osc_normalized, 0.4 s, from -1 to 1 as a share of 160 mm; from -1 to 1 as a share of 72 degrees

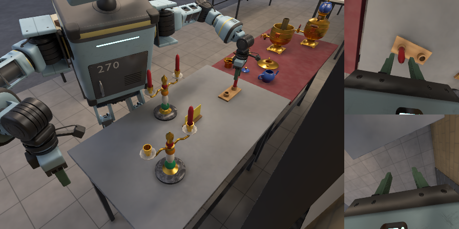R 497 -323 1042, 1 -1 -100, 99 14 1, 54. L 183 660 869, -1 1 -100, 48 -88 -1, 39. Base. Camera 932 -219 1565, -64 37 -68, 50 87 0

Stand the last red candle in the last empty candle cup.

[0.000, 0.000, 0.000, 0.000, 0.000, 0.000, 0.01, -0.003, 0.000, -0.166, 0.000, 0.000, 0.000, 0.29, 0.000, 0.000, 0.000]
